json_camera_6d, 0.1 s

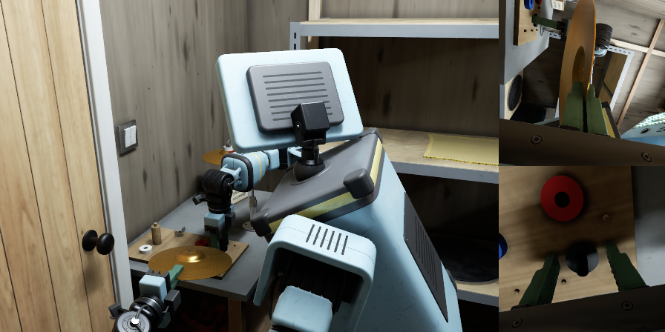R -87 242 1428, 1 94 35, 38 -33 86, 56. L -162 239 1065, 30 -39 87, -5 -92 -39, 1. Base. Camera 726, -2 -94 -33
{"right": {"position": [-0.087, 0.242, 1.428], "rotation": [-0.924, -0.123, 0.362, 0.382, -0.329, 0.863], "gripper": 0.056}, "left": {"position": [-0.162, 0.239, 1.065], "rotation": [-0.951, -0.079, 0.298, -0.047, -0.918, -0.394], "gripper": 0.001}, "base": [0.000, 0.000, 0.000]}

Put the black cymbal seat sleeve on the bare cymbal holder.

{"right": {"position": [-0.087, 0.243, 1.429], "rotation": [-0.924, -0.122, 0.362, 0.382, -0.329, 0.864], "gripper": 0.016}, "left": {"position": [-0.162, 0.239, 1.065], "rotation": [-0.951, -0.079, 0.298, -0.049, -0.916, -0.398], "gripper": 0.000}, "base": [0.000, 0.000, 0.000]}
